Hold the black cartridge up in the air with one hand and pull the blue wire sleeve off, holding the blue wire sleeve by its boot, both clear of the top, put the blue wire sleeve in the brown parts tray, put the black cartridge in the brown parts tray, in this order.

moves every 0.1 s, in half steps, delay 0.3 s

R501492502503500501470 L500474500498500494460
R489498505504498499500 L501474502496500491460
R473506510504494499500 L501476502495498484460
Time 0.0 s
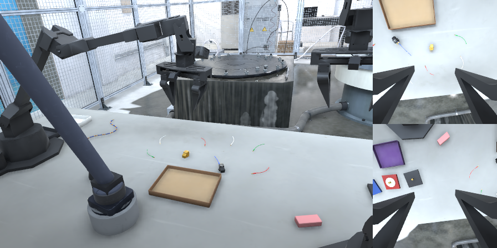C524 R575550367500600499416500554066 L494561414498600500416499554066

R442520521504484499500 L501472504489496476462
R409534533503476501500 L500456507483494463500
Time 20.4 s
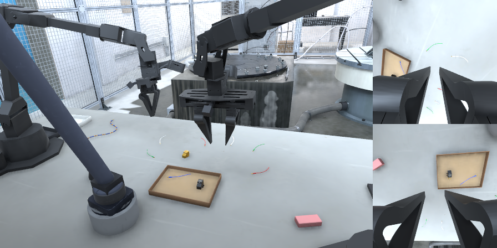C524 R511567371500600502408499540032 L471569421510597477501523597015

done
